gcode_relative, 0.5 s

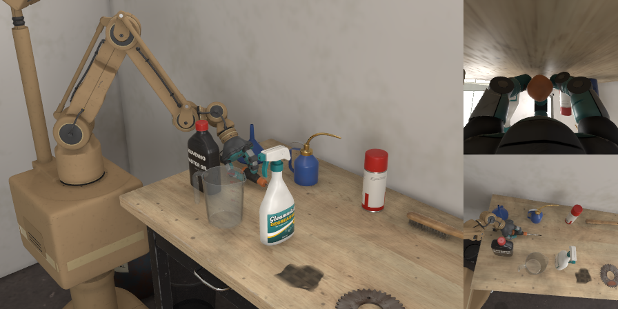R 409 -429 35, 1 -71 -71, 87 -34 35, 32, tips 0 -26 119, 23 13 119, -23 13 119. Camera -674 -1723 888, 56 71 -42, 78 -63 -4

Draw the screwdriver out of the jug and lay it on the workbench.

G91 G1 X1.3 Y0.3 Z3.6 A0.7 B0.3 C0.5 S39.5
M100 (thumb) 0.0 -9.2 1.4
M100 (index) 7.8 6.1 1.6
M100 (middle) -6.4 4.2 0.8
